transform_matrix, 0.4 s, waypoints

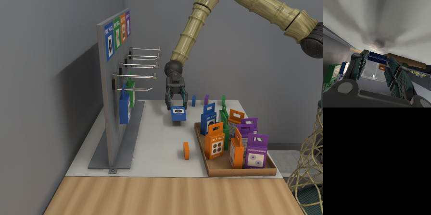R 716 -429 59, 49 78 -37, -85 53 0, 55. Camera 1418 489 522, -52 -76 -38, -83 56 -1
matrix: -0.200 -0.846 0.495 0.716 -0.317 0.534 0.784 -0.429 -0.927 0.000 -0.375 0.059; gripper: 0.055

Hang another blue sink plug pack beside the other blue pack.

matrix: -0.207 -0.900 0.384 0.715 -0.425 0.436 0.793 -0.399 -0.881 0.001 -0.473 0.165; gripper: 0.052
